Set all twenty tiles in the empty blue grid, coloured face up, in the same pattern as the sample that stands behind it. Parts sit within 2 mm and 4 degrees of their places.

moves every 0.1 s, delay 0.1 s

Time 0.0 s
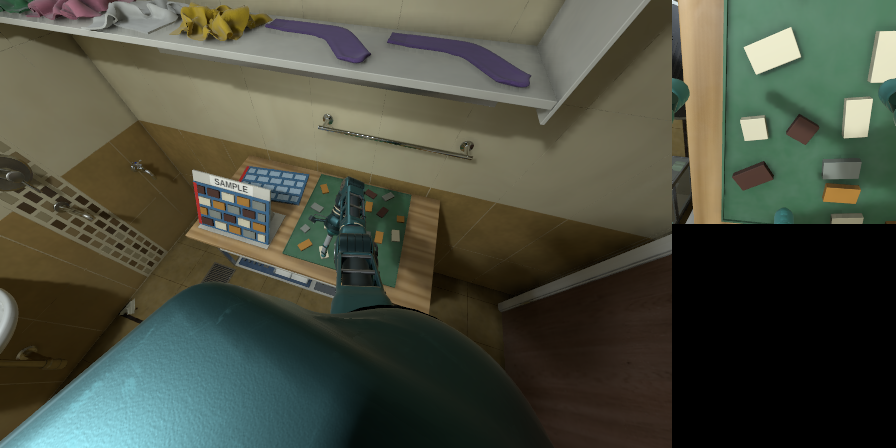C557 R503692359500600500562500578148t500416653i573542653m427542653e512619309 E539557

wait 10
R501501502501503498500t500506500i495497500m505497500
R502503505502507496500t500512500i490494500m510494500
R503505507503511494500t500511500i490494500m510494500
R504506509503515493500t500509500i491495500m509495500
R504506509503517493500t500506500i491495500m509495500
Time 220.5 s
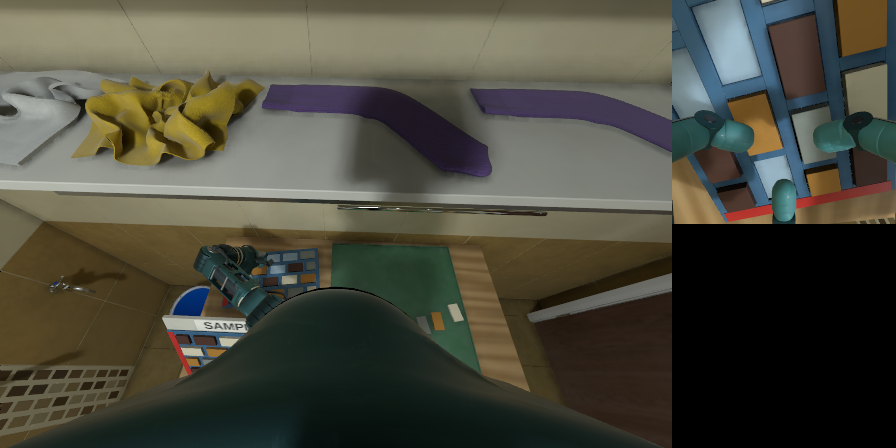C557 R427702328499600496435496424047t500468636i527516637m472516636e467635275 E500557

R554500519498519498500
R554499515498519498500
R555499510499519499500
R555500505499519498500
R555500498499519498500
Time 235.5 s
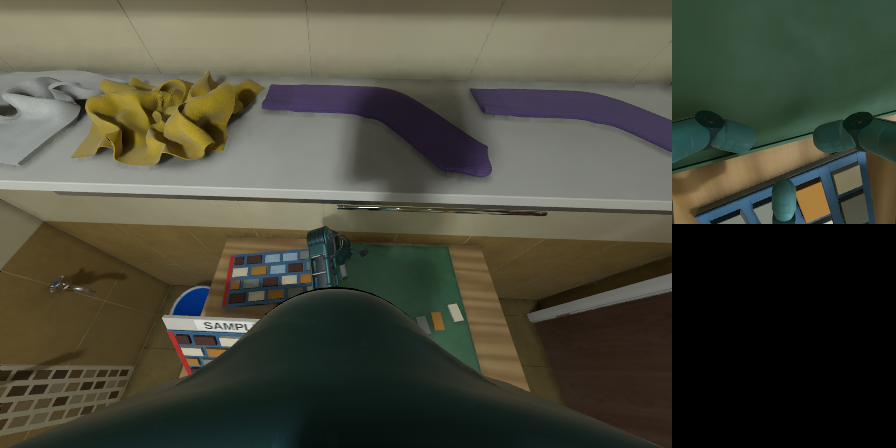C557 R506700329502598479431486429046t500468636i527516636m473516636e500646263 E500557

R550501479501516496500
R550500479502516496500
R551501479502516496500
R551501479502517496500
R551501479503518496500
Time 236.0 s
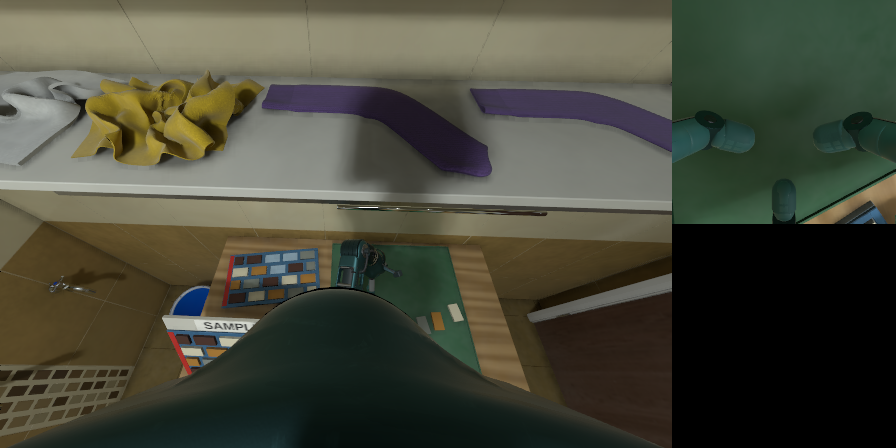C557 R530700319502598481415492449046t500468636i527516636m473516636e504647256 E500557

R551501480503517497500
R551501481503517497500
R552501482503518497500
R552501484504518497500
R553502485504518497500
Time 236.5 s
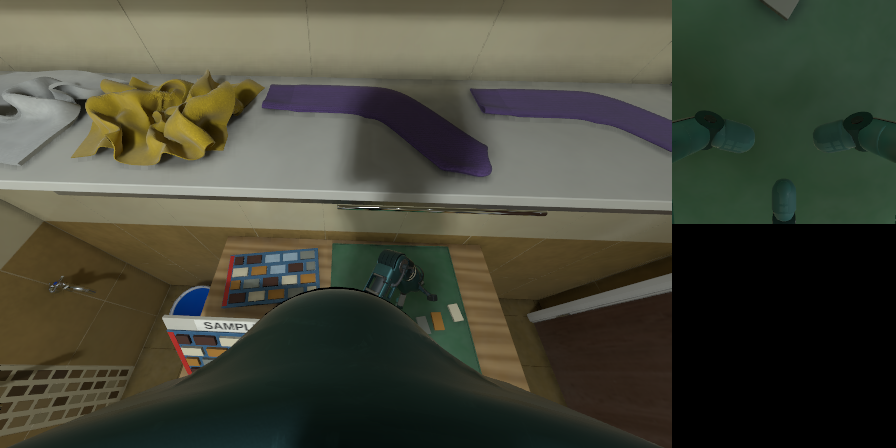C557 R558701309501599486402498479046t500468636i527516636m473516636e508647257 E500557

R553503485504518497500
R553503486504518498500
R554504487504517498500
R553505488504517499500
R548505490504515499500
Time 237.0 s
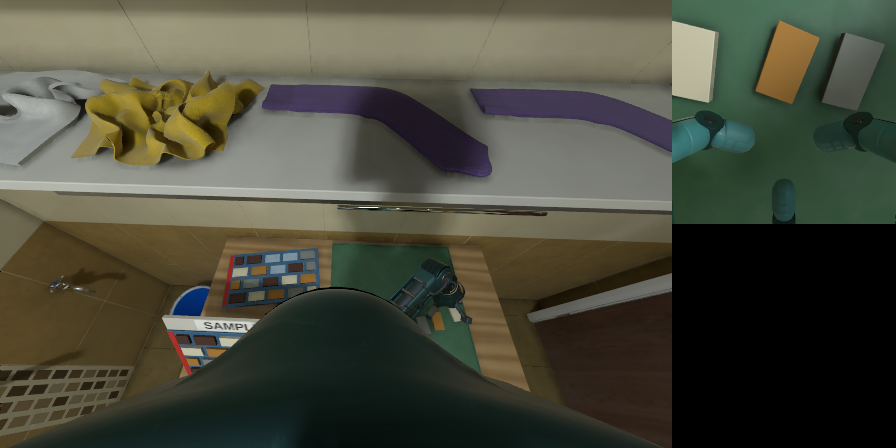C557 R589703300500600494401501515046t500468636i527516636m473516636e521644263 E500557

R540504492503513499500
R528503495502509499500
R517502497502505499500
R508501499501502499500
hold
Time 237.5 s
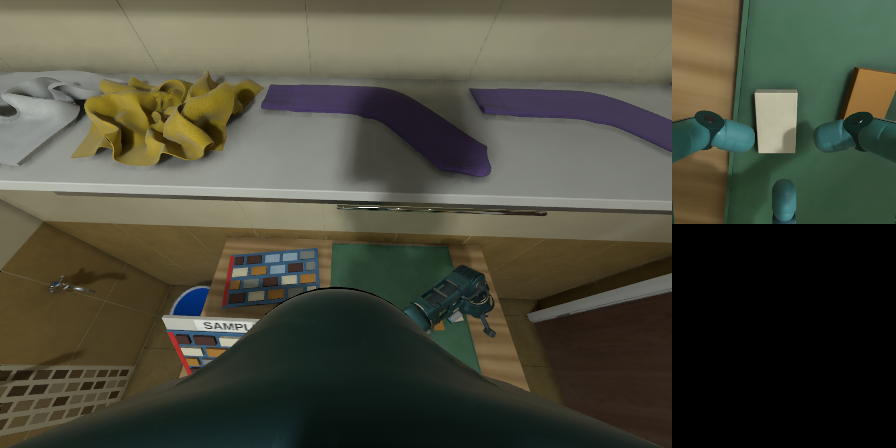C557 R607705296499600500406499535046t500468636i527516636m473516636e535638268 E500557

hold
hold
hold
R500508501
R500515502
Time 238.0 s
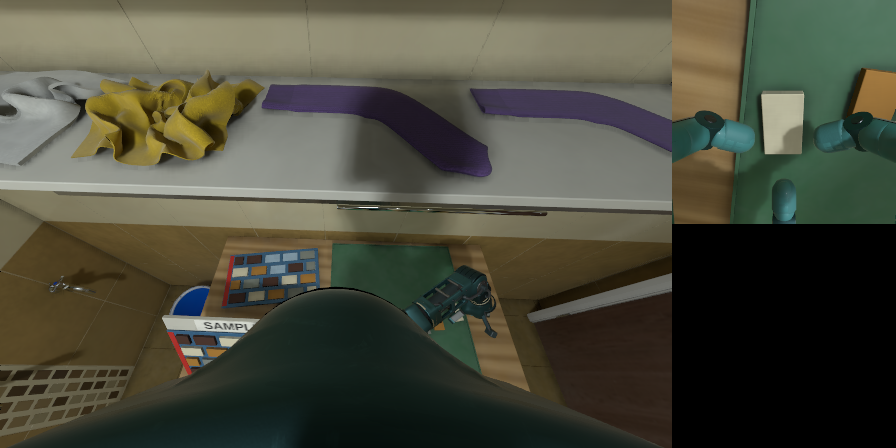C557 R608705296500600500407500536046t500468636i527516636m473516636e536638268 E500557

R500515502
R500512501
R500509500
R500507500
hold
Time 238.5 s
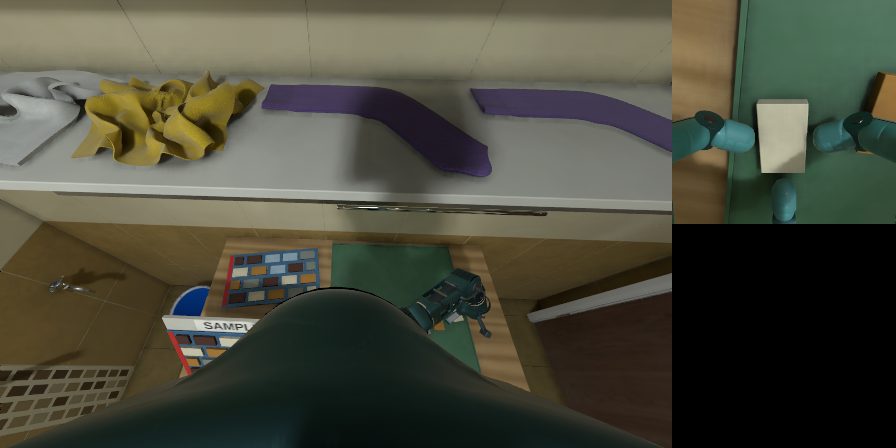C557 R608712297500600500406500535046t500468636i527516636m473516636e537637269 E500557

hold
hold
Rt500504500i496498500m504498500
hold
Ri496498500m504498500
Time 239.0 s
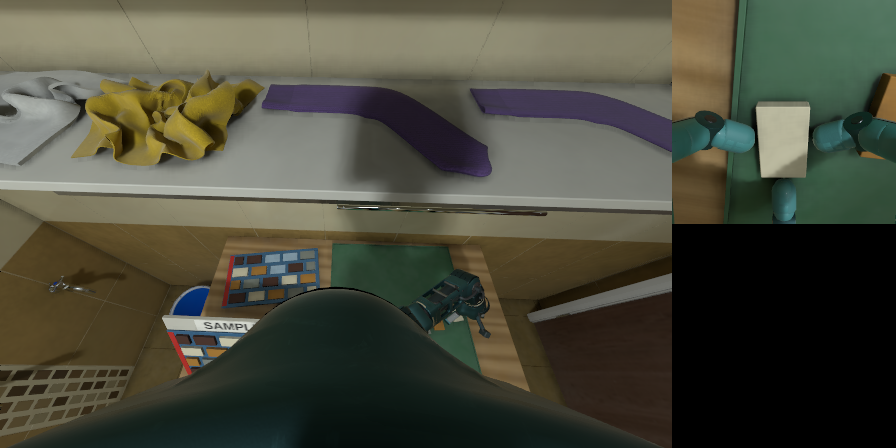C557 R608713297500600500407500536045t500469636i527515636m473515636e537637270 E500557

Ri496498500m504498500
Ri498499499m502499499
Rt500504498i494497497m505497497
Rt500507496i491495494m509495494
Rt500508496i490494494
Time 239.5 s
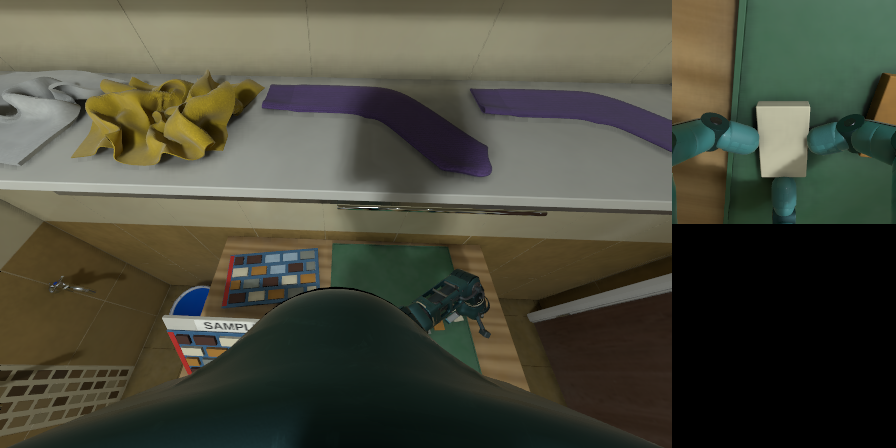C557 R608713297500600500407500536038t500472636i523514637m477513636e537637270 E500557

Rm508495496
hold
Ri489493493
Ri489493493
Rt500509495i489493493
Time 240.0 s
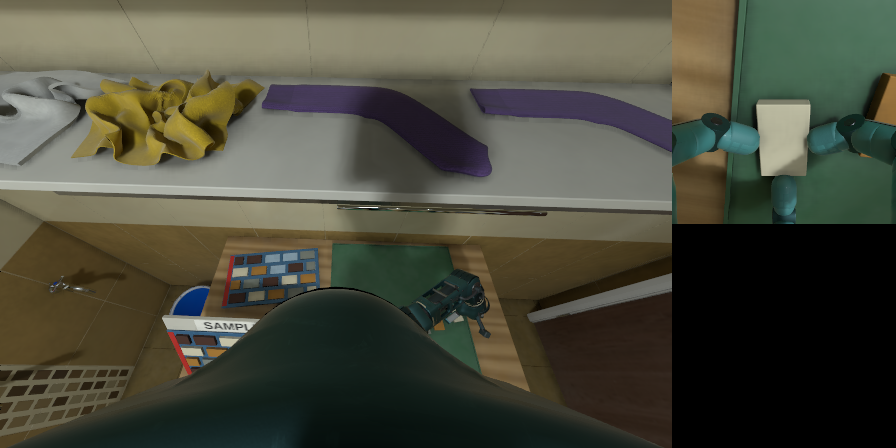C557 R608713297500600500407500535036t500472636i523514637m479512635e537637270 E500557

R500498500
R500494500i489493492
R497488501500499500500
R491484503500498500500i489492492m505497497
R482482507500496500500i489492493
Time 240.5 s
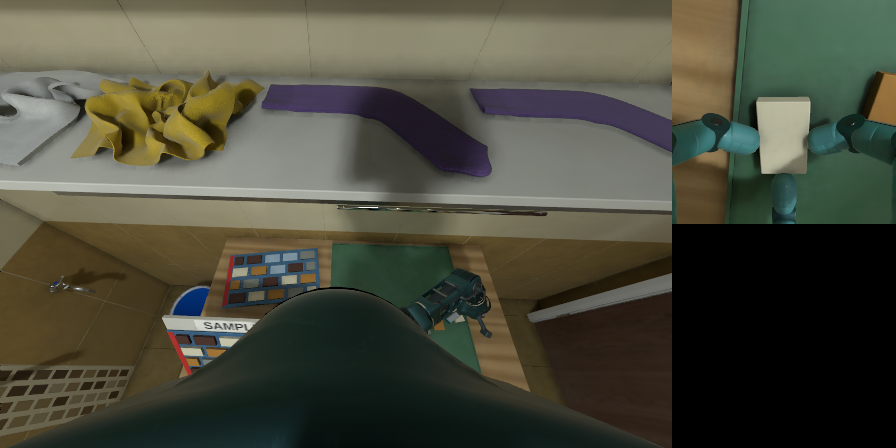C557 R607710297500600500406500535035t500472636i523514636m480512635e536637269 E500557

R470484512500493501500i489492493m505497498
R459488516500490501500i489492493
R450492518500489501500i489491493
R447496519500488501500i489491493
R446498520500488501500i489491492
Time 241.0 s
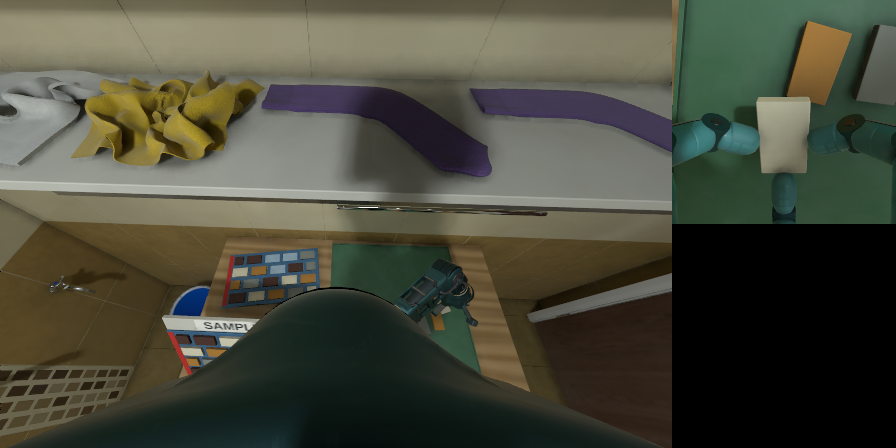C557 R590703303500600500402500522035t500472637i523514636m480512635e522643265 E500557

R446500520500488501500i489491492
R446500520500488501500i489491492
R447500521500488501500i489491492
R447500521500489501500i490490492
R447501522500489501500i490490492m504497498
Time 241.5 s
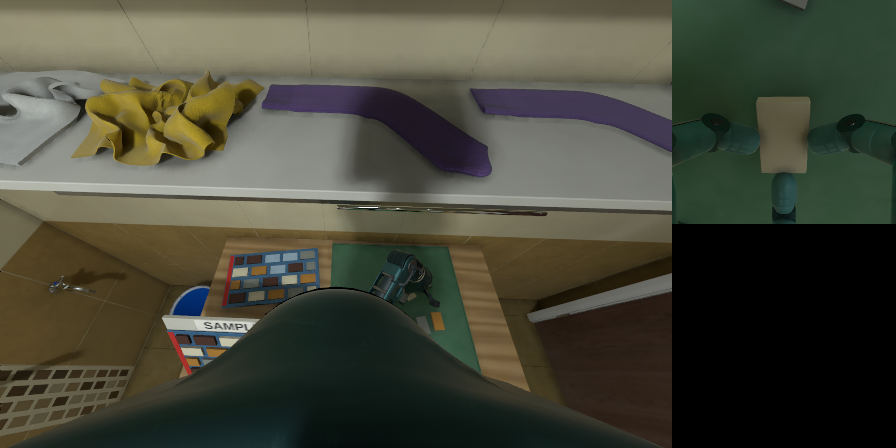C557 R561702314500600499400500499035t500472637i523514636m480512635e509647258 E500557

R447501522500489501500t500509494i490490492m504497498
R447500523500490501500i490490492m504497498
R447500524501490502500i490490492m504497498
R447500525501490502500i490490492
R448500526500490501500i490490492m504497498
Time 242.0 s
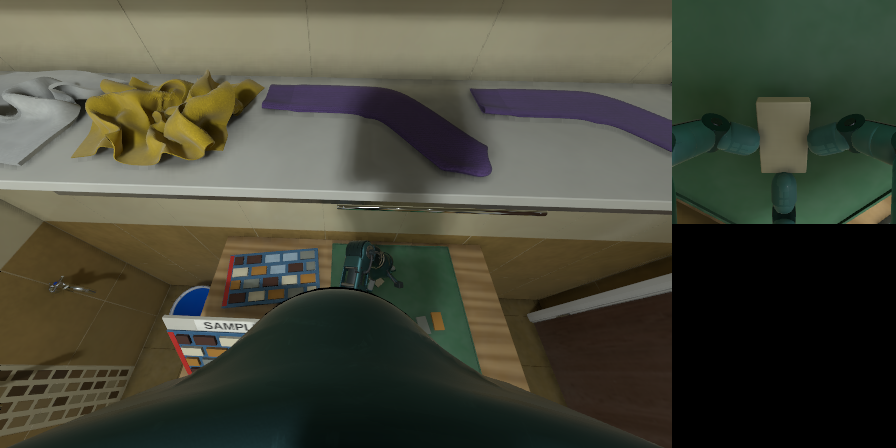C557 R533702325500600499402499480035t500472636i523514636m480511635e504647257 E500557

R448500526500490501500i490490492m504497498
R447500526501489501500i490489492m503497498
R447500524501489501500i490489492
R447500523500488501500i490489492
R446499521500487502500i490489492
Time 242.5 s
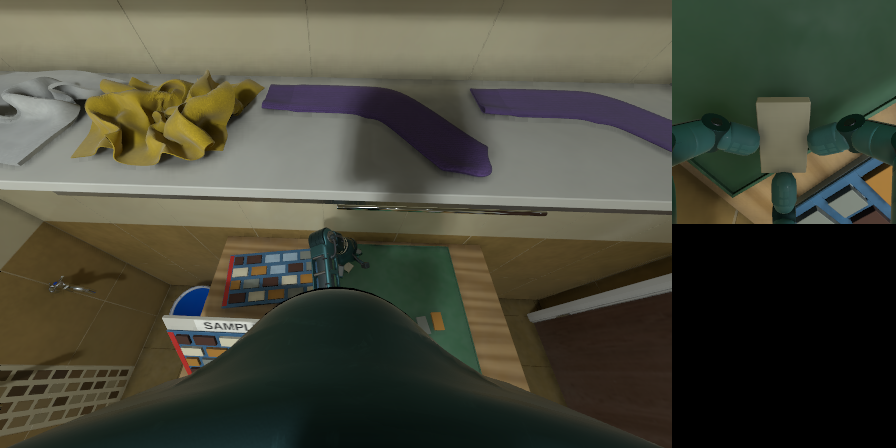C557 R505702338499600499408499461035t500472636i523514636m480511635e499645266 E500557

R445499519500486502500i490489492m503498499
R444500515501485501500i490489492
R444500512501484501500i490489492
R444500508501483501500i490489492
R443501505500482501500i490489492
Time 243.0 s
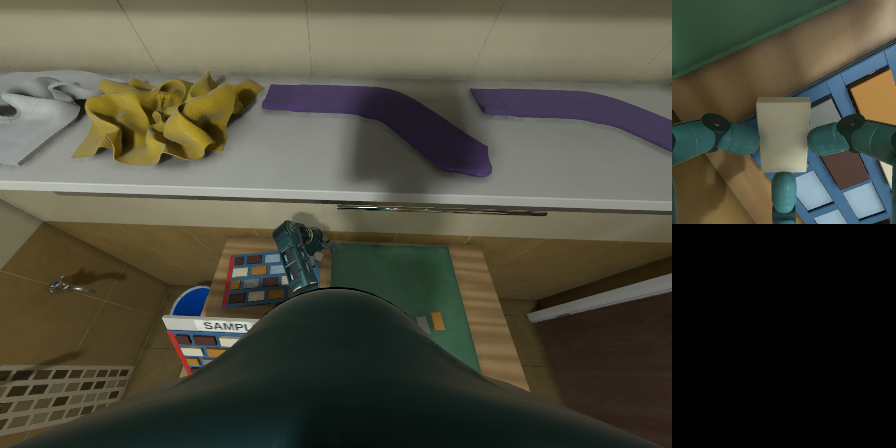C557 R475702346499600499421498438035t500472636i523514636m480511636e489642276 E500557

R442503501500481501500i490489492m502498499
R443504499501481501500i490489492
R447505497501482501500i490489492
R453505497501484501500i491489492m502498499
R464504497500488501500i491489492m502498499
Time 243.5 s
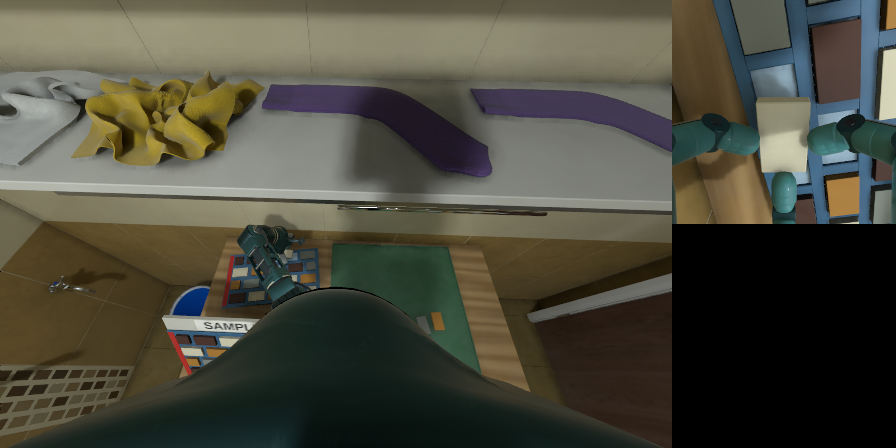C557 R445704347499600499447499415035t500472636i523514636m480511636e477637280 E500557

R476503498500492501500i490488492m502498499
R487502499500495501500i490488492m501498499
Rt500506496i494492494m499500500
Ri494492494m498500500
Rt500507496i493491494m499500500
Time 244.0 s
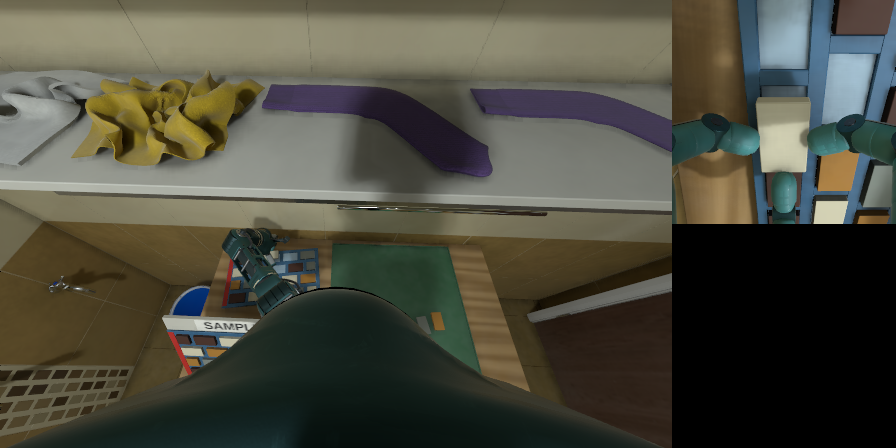C557 R434706346498600499459498409035t500472636i523514636m480512636e471634282 E500557

Rt500504498i495495497m501499498
R500502500500500501500i495495498
R499507500500501502500i495495498
R500509499t500505498i495494497m500500499
R500509500t500506497i494494496m501499499
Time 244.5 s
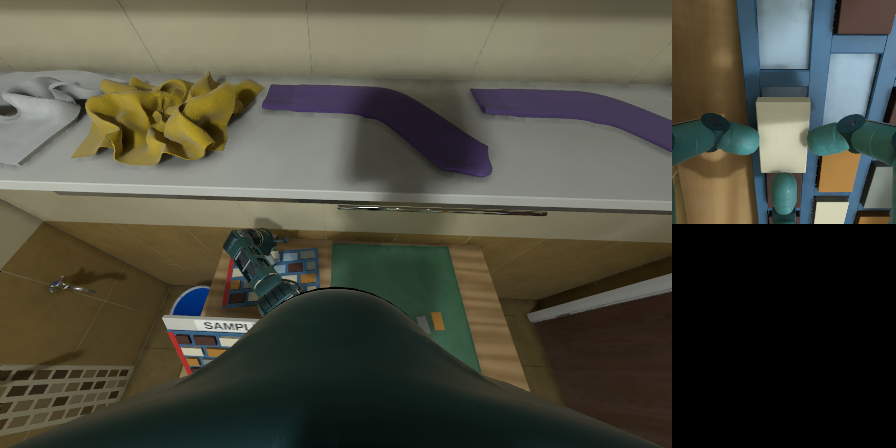C557 R433707346496600499459498409036t500472636i523513636m480512635e471634282 E500557

R500507500t500507497i493493495m503498499
R500505500t500504498i496495497m499500501
R500504500t500505497i495494496m501500500
R500503500t500506497i494493496m502499499
R500502500t500505498i495495497m501499499
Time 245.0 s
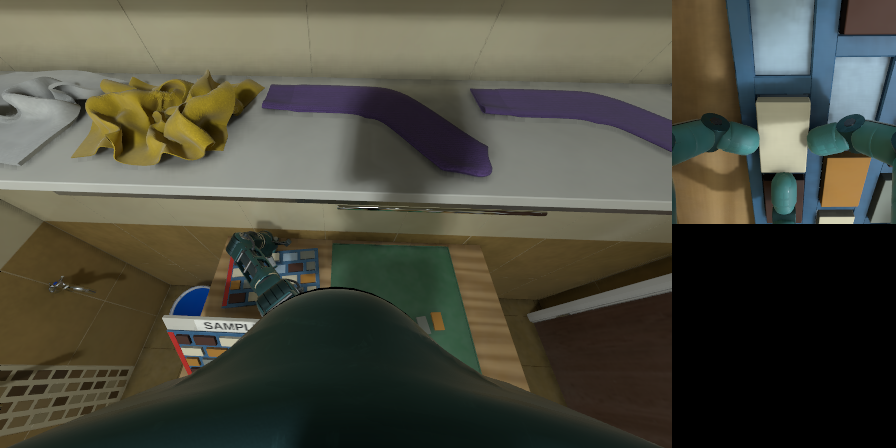C557 R434711346496600499458497409036t500472636i523513636m480512635e470633283 E500557

Ri495494497m500500499
R500500500499500500500t500506497i494494496m501499499
Rt500507496i493493495m503498499
Rt500504497i496495497m499500501
Rt500502499i498497499
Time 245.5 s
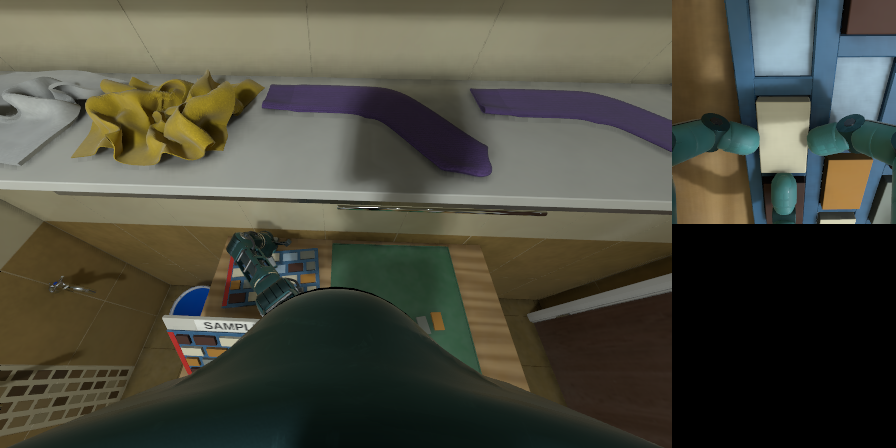C557 R433711346496600498458497409036t500472636i523513636m480512634e470633283 E500557

Rt500500501i499500500m500500499
Rt500499500i501500500m499500499
Rt500498500i502501500m498501500
Rm498501500
Rt500499500m497502501
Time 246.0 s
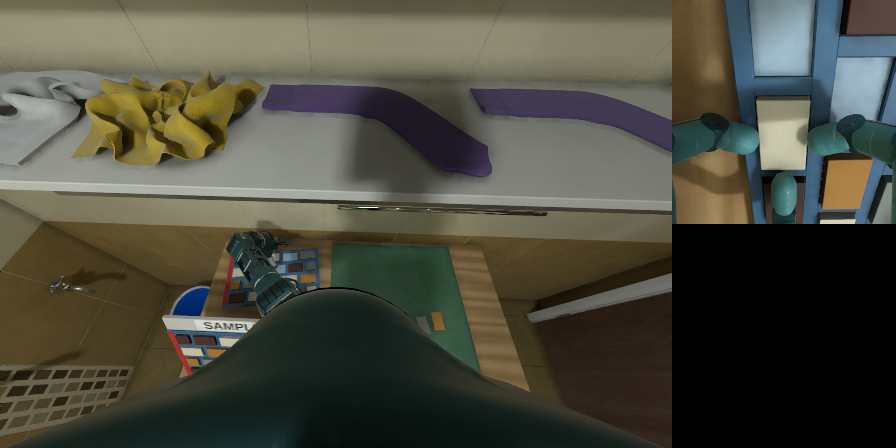C557 R433711346496600498458497409037t500471637i524514637m479512634e470633283 E500557

R500498500
R500493500t500501500m497502502
R502488500500501500500t500498500i502501500m496502502
R505484500500503500500m496502501
R511484500500506500500i502501500
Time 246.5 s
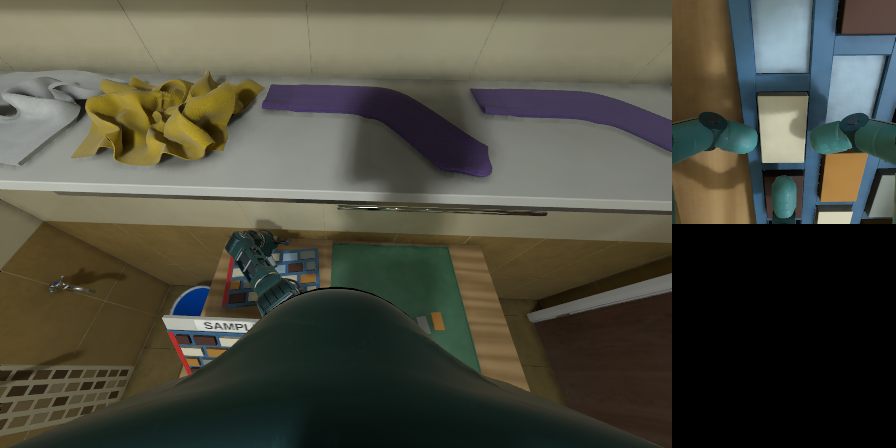C557 R434709346496600498458497409042t500470636i526515637m475514636e471633283 E500557

R519486500500511500500
R525491500499515500500
R530496500499517499500
R533499500499519499500
R534500499499519499500
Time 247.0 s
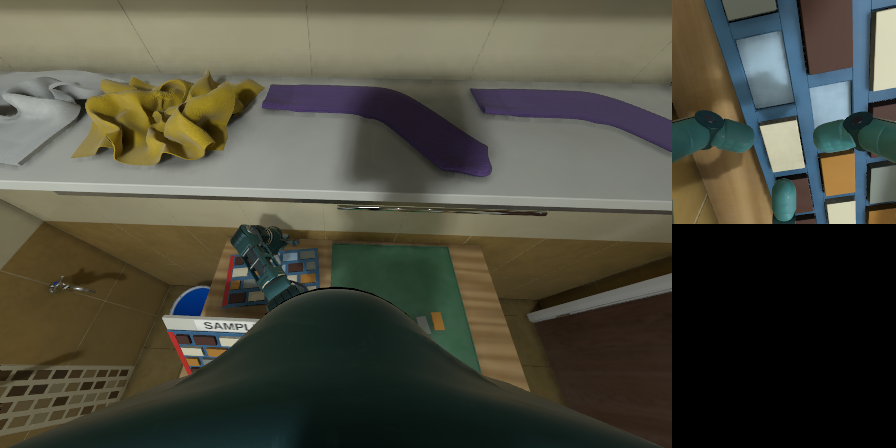C557 R444703346496600499440496420047t500468636i527516637m472516636e476636281 E500557

R535500497499519499500
R535500496499519499500
R536501494499519499500
R536500492499519499500
R537500490499519499500
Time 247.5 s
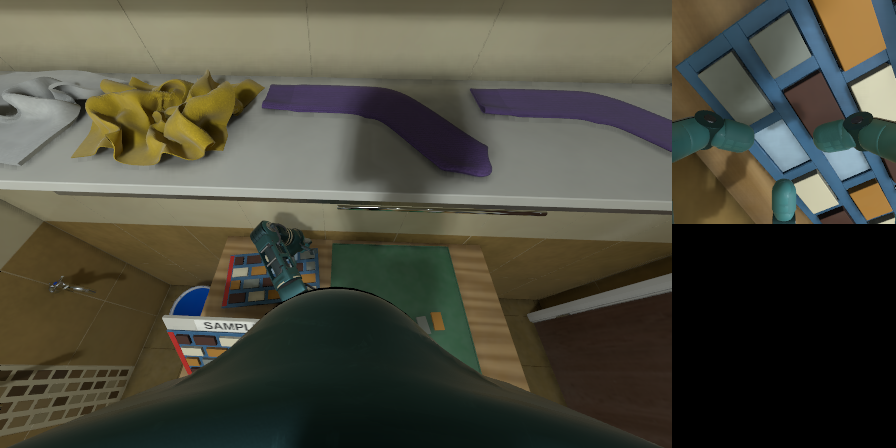C557 R463703344496600499416496447047t500468636i527516637m472516636e484639279 E500557

R538500488499519499500
R540500485499520499500
R541500483500520499500
R541500481500519499500
R542500478499519499500
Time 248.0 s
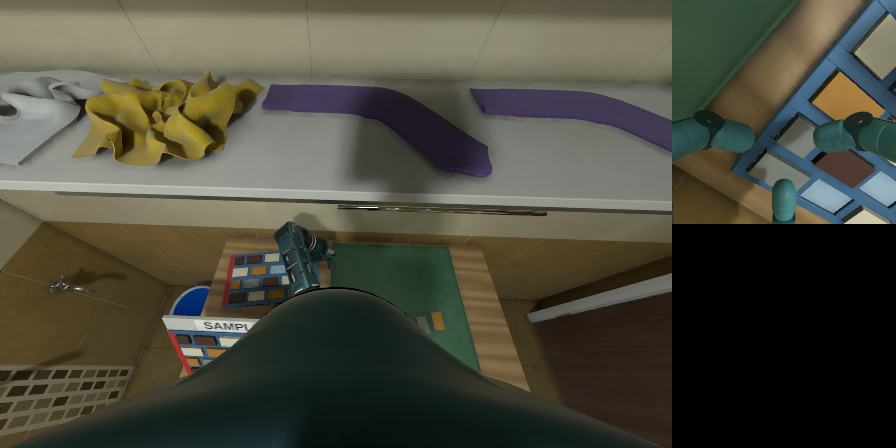C557 R481702338497600499403496477047t500468636i527516637m472516636e492643273 E500557

R543500476499519499500
R543501474499519499500
R544501472499519499500
R544500472499519499500
R543500471499519499500
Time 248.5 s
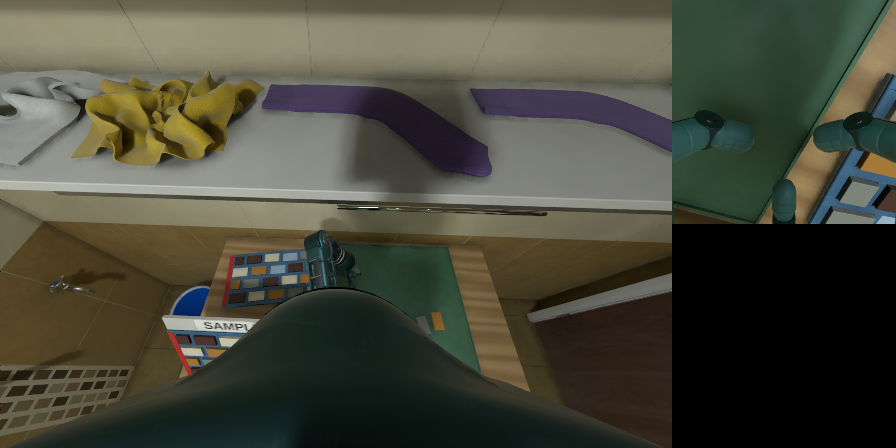C557 R507703324497600499401497516047t500468636i527516637m472516636e500646262 E500557

R543500471500519498500
R543500472500519498500
R542500473499519499500
R542500473499519499500
R542500474499519499500
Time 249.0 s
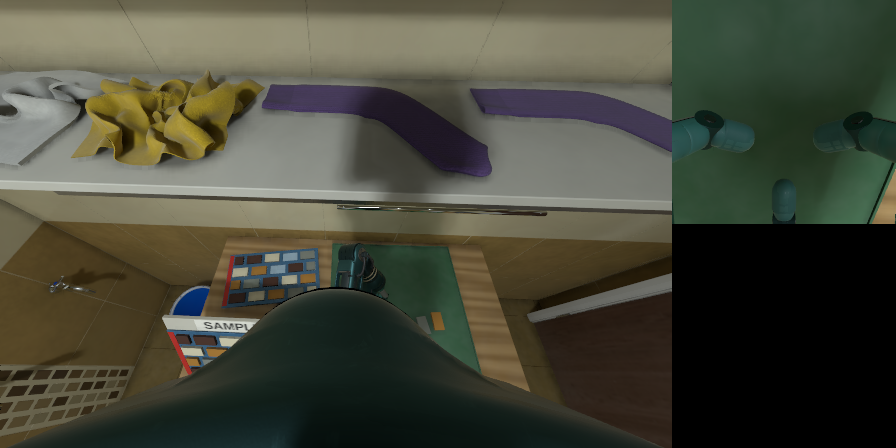C557 R530703310498600500413498549047t500468636i527516637m472516636e503647254 E500557

R541500475499519499500
R541500476499519499500
R542501476499519498500
R542501476500519498500
R542502477500519499500
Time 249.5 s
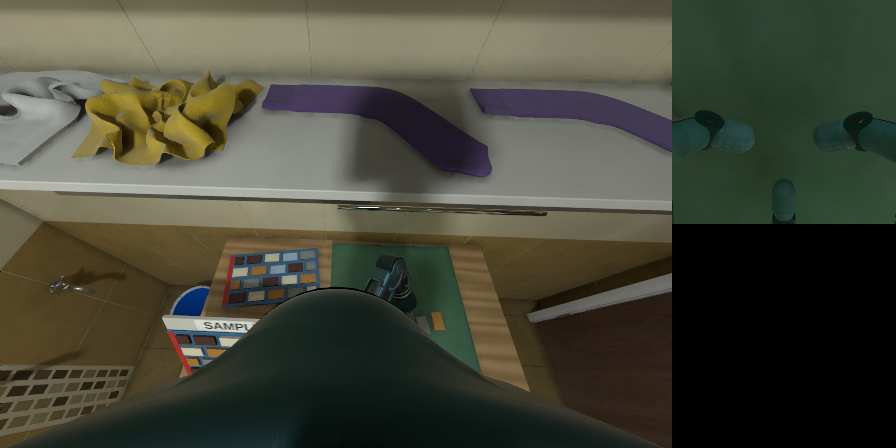C557 R552703296498600500436499576047t500468636i527516637m472516636e506647254 E500557

R542503477499519499500
R540504479499518499500
R535504482500516499500
R526503487500512499500
R517502491499508499500
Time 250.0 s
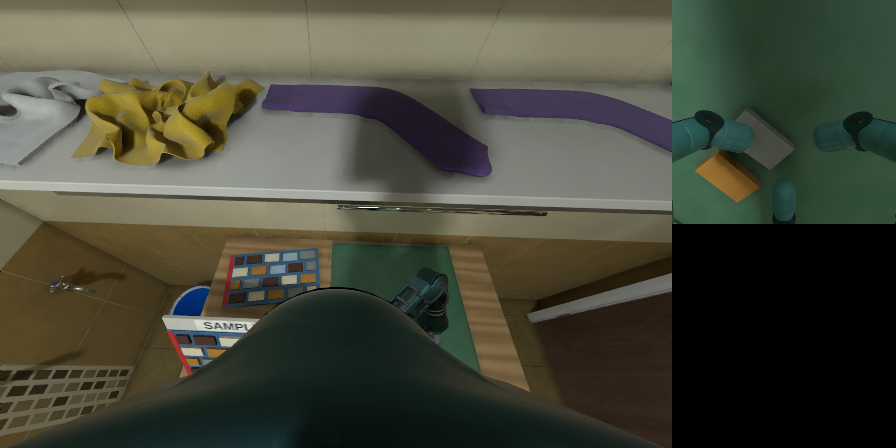C557 R573705284499600501465499593047t500468636i527516637m472516636e516646259 E500557

R510501495499505499500
hold
R501500500
hold
hold
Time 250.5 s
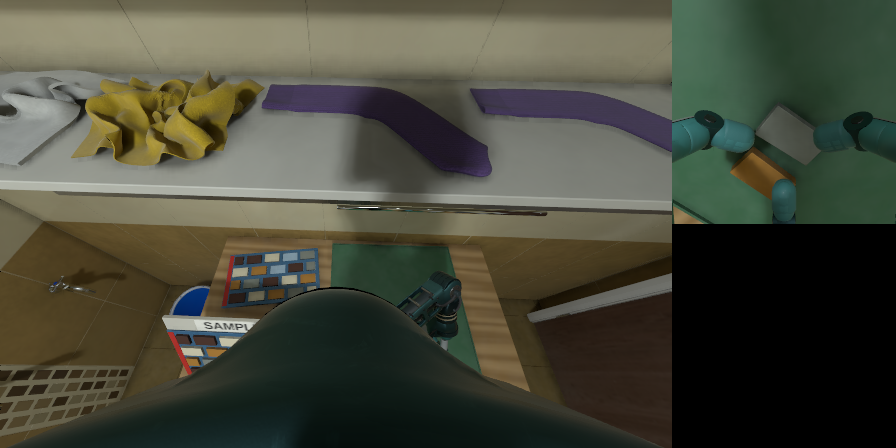C557 R578705282500600500473500596047t500468636i527516637m472516636e520645260 E500557

R499508500
R500515500500499499500
R500516500
R500513501
R500509501
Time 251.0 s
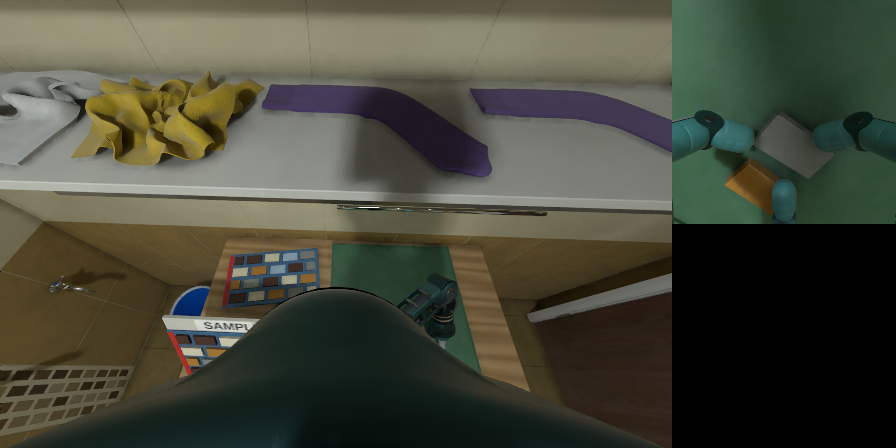C557 R578710281500600500472500596047t500468636i527516637m472516636e520645260 E500557

R500506500
hold
R500501500
Rt500502500i497498500m502499500
Rt500504500i495497500m504498500
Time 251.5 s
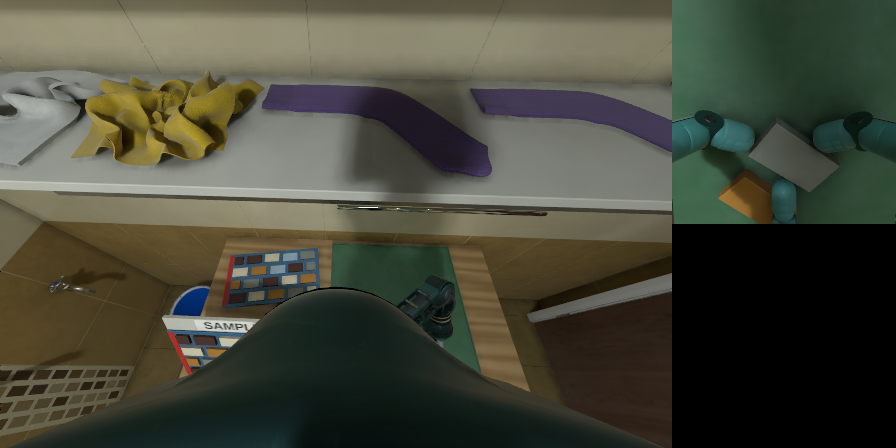C557 R578713282501600500472500596047t500468636i527516637m473516636e520645260 E500557

hold
Rt500505500i495497500m504498500
Rt500505500i500500499m499500500
Rt500500499i498499499m501500500
Rt500502498i494497496m506497497
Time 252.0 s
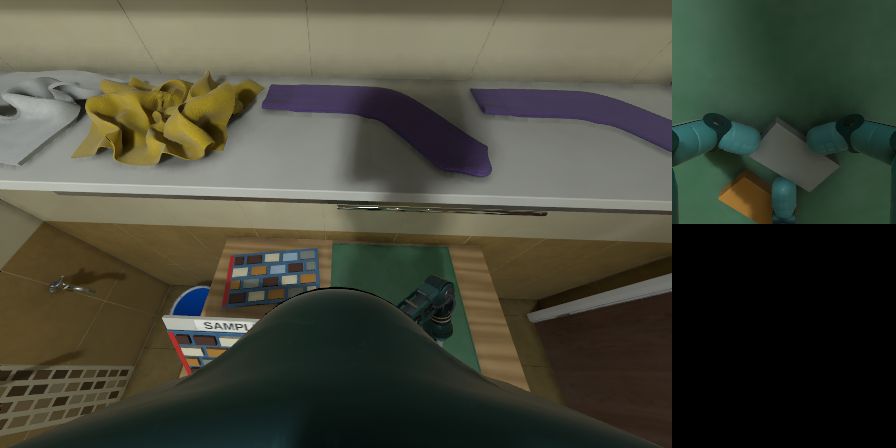C557 R578713282501600500472500596038t500473637i523514637m475514637e520645260 E500557

Rt500505496i489494494m510494494
Rt500507496i487493493m513493493
Rt500506497
hold
Ri487493492
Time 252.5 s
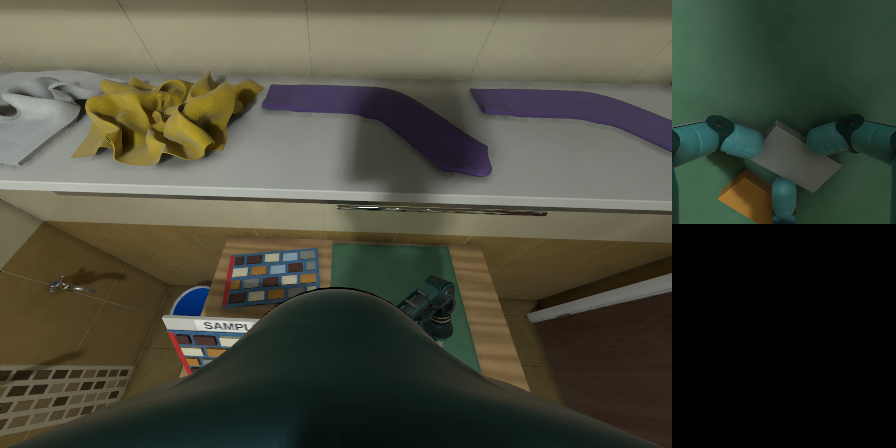C557 R578713282501600500472500596036t500475635i523513637m475514636e520645260 E500557

Rt500504498i487493492
R500499500i487493492
R500496500i487493492
R499491500i486493492m513494493
R495486504500498500500t500504499i486493492m513494493
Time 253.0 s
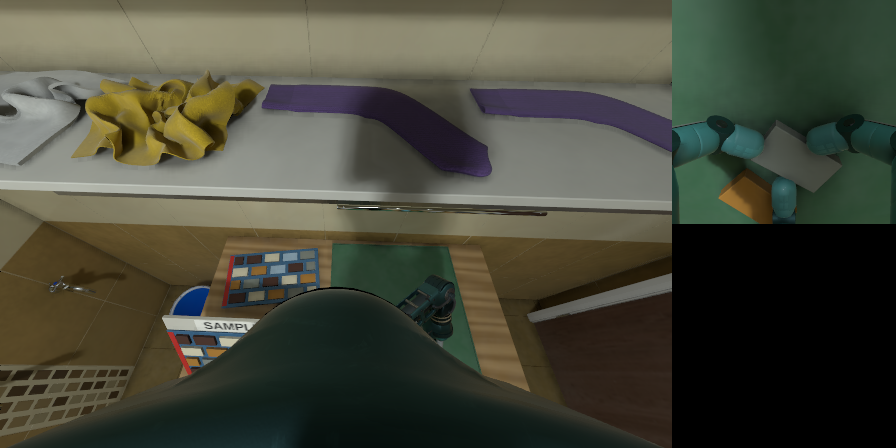C557 R578712282501600500472500596036t500476635i523513637m475514636e520645260 E500557

R490483508500496500500i486494492m513494493
R480483516500491500500i486494492m513494493
R470485524500487500500i486494492m513494492
R461490531500484501500i486494492m513494492
R457493534500482501500i486494492m514494492
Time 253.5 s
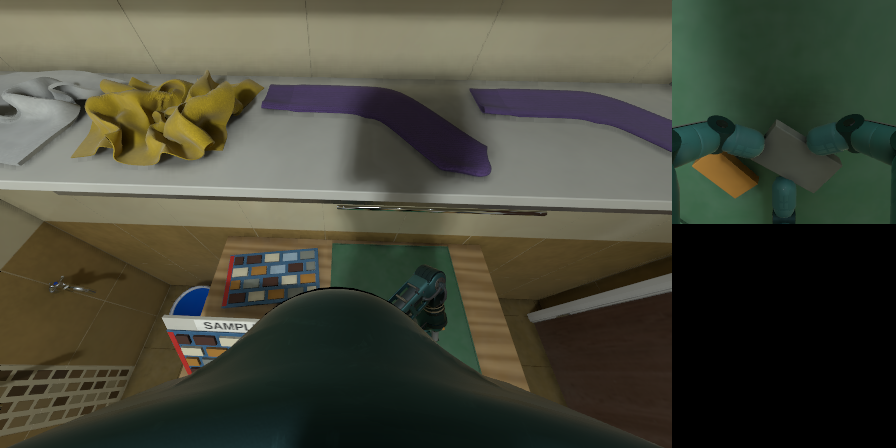C557 R570704288501600500460501592036t500476635i523513637m476514636e514646259 E500557

R455497535500480501500i486494492m514494492
R454499534500480501500i486494492m514494492
R453500532501480501500i486494492m514494492
R451500531501480501500i486494492m514495492
R450500530501481501500i486495492m514495492
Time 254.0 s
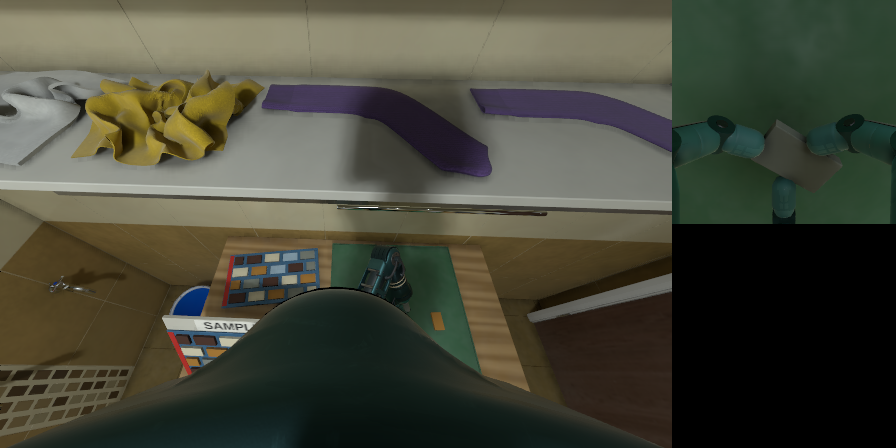C557 R546702306501600499431501572036t500476635i523513637m476514636e507647258 E500557

R450500529500481500500i486495492m514495492
R449500528500481501500i485495492m514495492
R449500527500481501500i485495492m514495492
R448500526501481501500i485495492m514495492
R448500526501482501500i485495492m514495492
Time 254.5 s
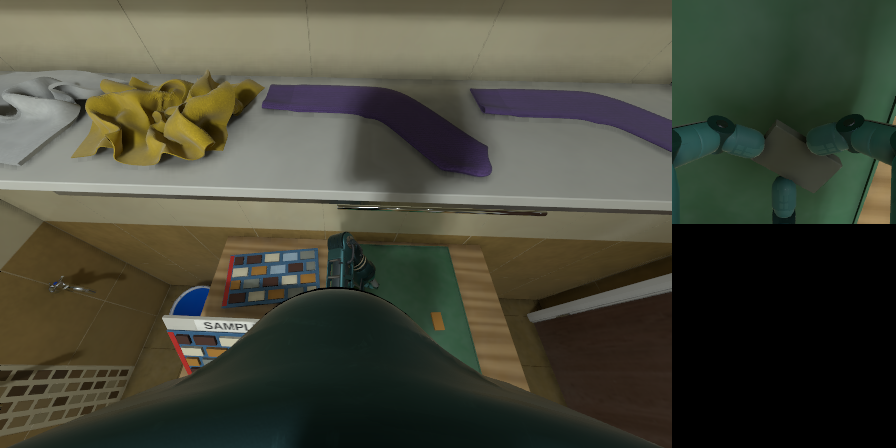C557 R519702320501600499410502544036t500476635i523513637m476514636e502646262 E500557

R447500525500483501500i485495492m514495492
R446500523500484501500i485495492m514495492
R446500520500485501500i485495492m515495492
R445500517500486501500t500503499i485495492m515495492
R444500513500487501500i485495492m515495492
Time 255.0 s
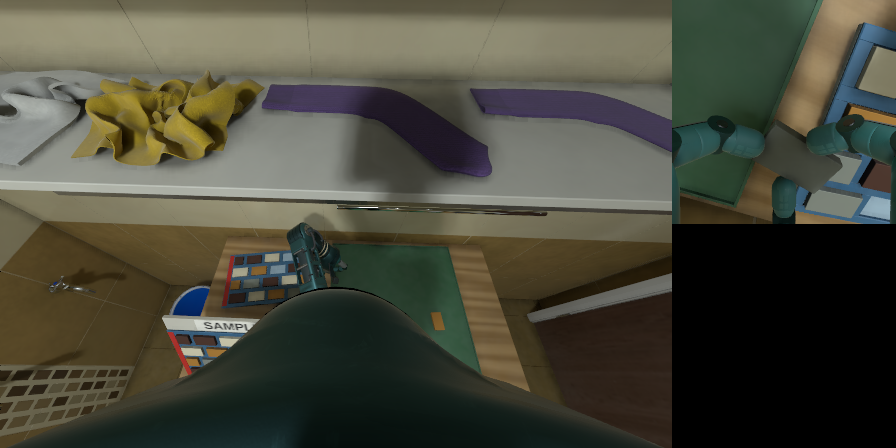C557 R494702331502600500401502517036t500476635i523513637m475514636e493643272 E500557

R443501509500488500500i485496492m515495492
R443503504500489500500i485496492m515496492
R444505500500490501500i485496492m515496492
R450506498500491501500i485496492m515496492
R458505497500493501500i485496492m515496492
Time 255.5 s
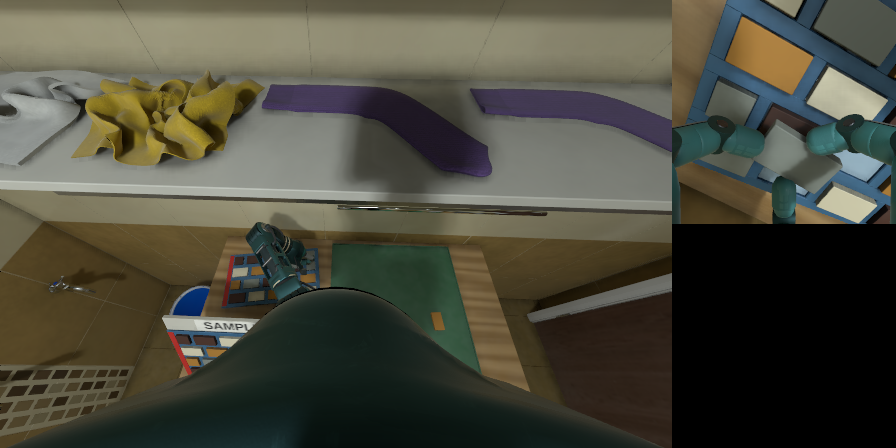C557 R461704336502600500400502492036t500476636i523513637m475514636e479637281 E500557

R470504497500496501500i485496492m515496492
R482502498500498501500t500502499i485496492m515496492
R492501499i485496492m515496492
R497500500500499500500i485496492m515496492
R500500500i485496492m515496492
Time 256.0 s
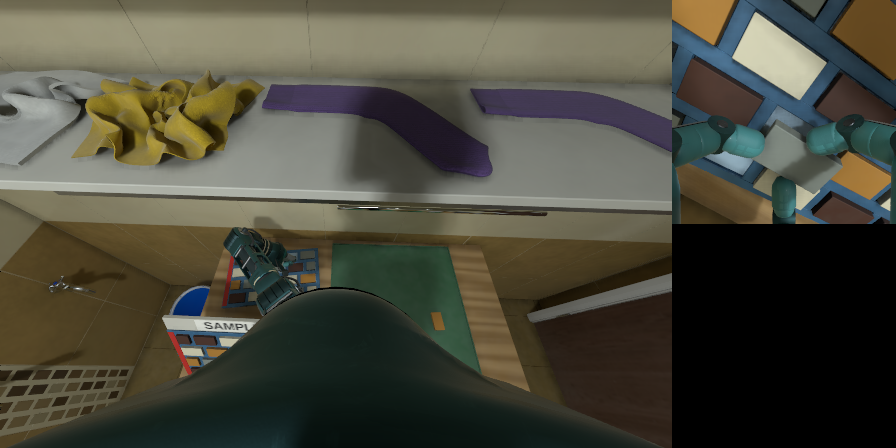C557 R446706335502600500401501485036t500476636i523513637m475514636e470633284 E500557

Ri485496492m515496492
Ri485496492m515496492
Ri485496491m515496491
R501502500i485496491m515496491
R501506500i485496491m515496491
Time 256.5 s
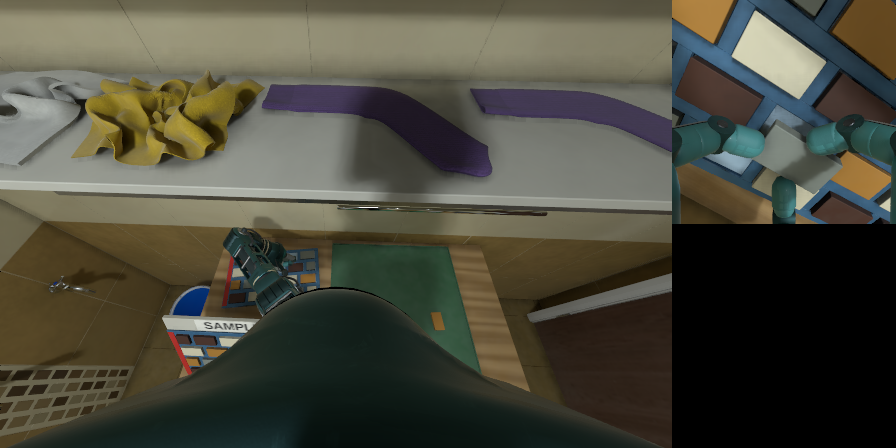C557 R446706335502600500401502484036t500476636i523513637m475514636e470632284 E500557

R500509500501499500500i485497492m515497492
R500509500i485497492m515497492
R500508499t500501499i485497492m515497492
R500506500i485497492m515497492
R500504500i485497492m515497492
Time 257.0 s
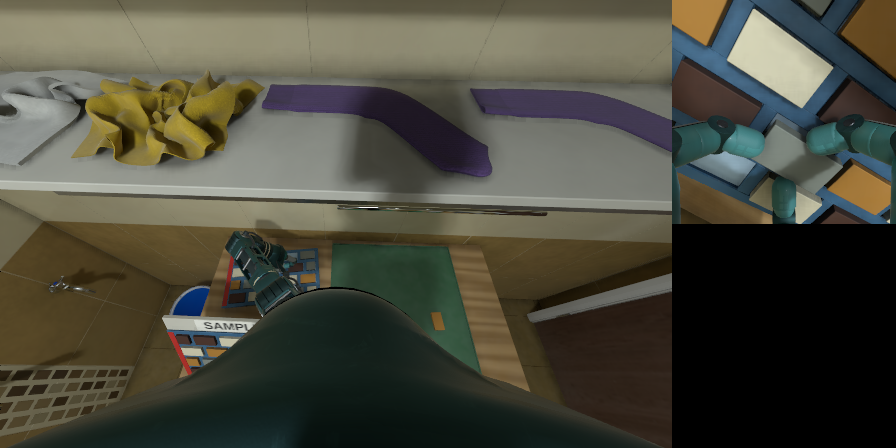C557 R446710334502600500401502483036t500476636i523513637m475514636e470632284 E500557

R500502500t500501500i485497492m515497492
R500501500i485497492m515497492
Ri485497492m515497492
Ri485497492m515497492
Ri485497492m515497492
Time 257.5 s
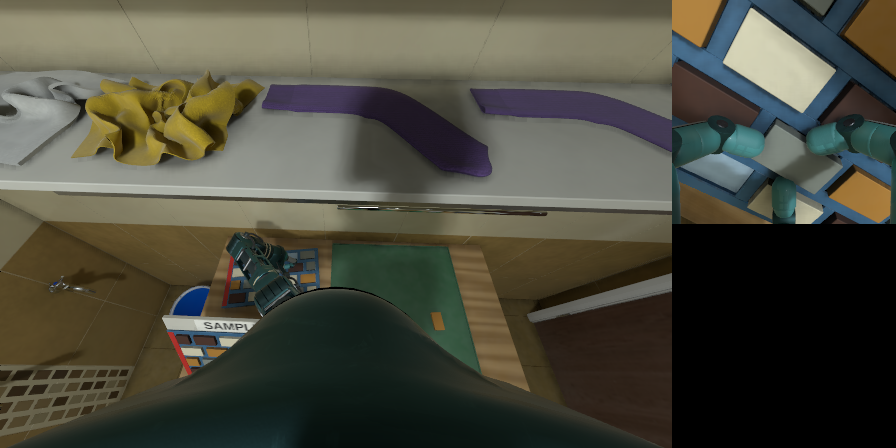C557 R446711334502600501401502483036t500476636i523513637m475514636e469632284 E500557

Ri485497492m515497492
R500500500i492498496m508498496
Rt500500499i499500500m501500500
Rt500499500i501500500m499500500
Rt500498500i502501500m498501500
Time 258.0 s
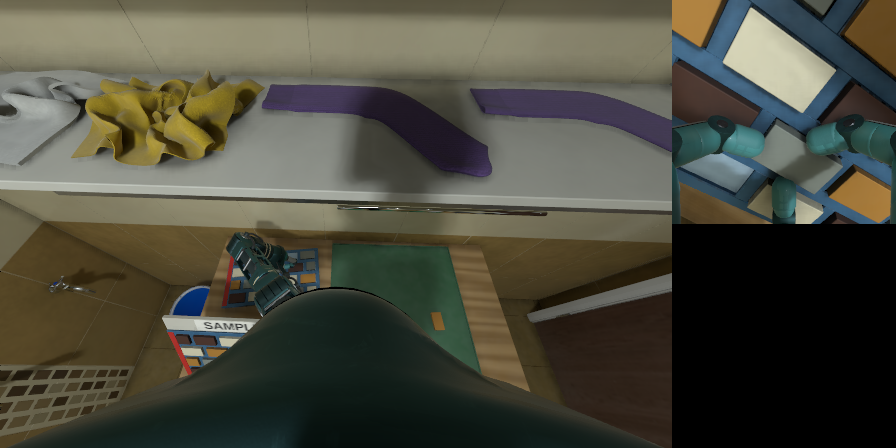C557 R446711334502600501401502483036t500476636i523513637m475514636e469632285 E500557

hold
Rt500498500
R500498500m501499500
R500494500
R503489500500501500500t500496501i503502500m499501500
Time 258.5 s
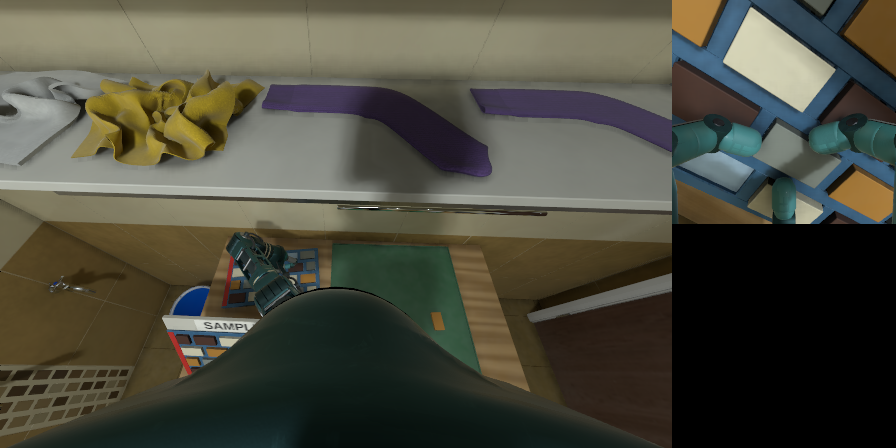C557 R446711335502600501401502483040t500473636i525514637m474515636e469632284 E500557

R509484501500502500500t500496501
R519483502500504500500t500496501
R530486504501507500500t500498500
R542491504501510500500
R550496504501513500500
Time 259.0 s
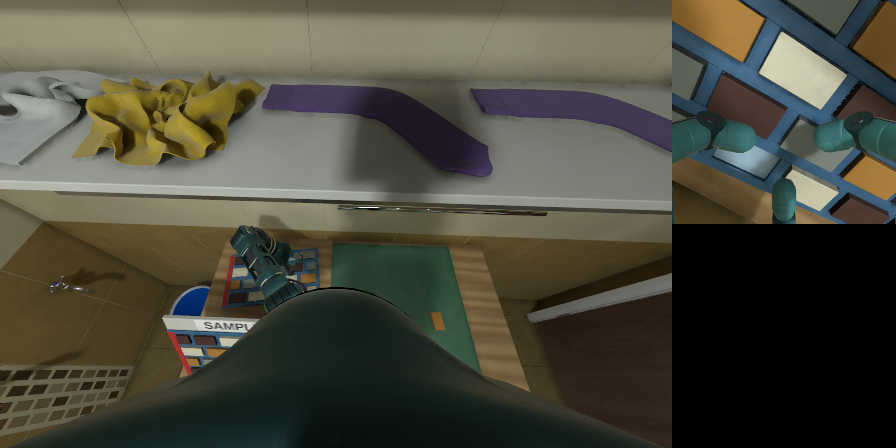C557 R454703336502600501401502490046t500469637i528516637m473516636e475636282 E500557

R553499502501514500500
R554500499501513500500
R554500495501513500500
R553500492501514499500
R553500489501514499500
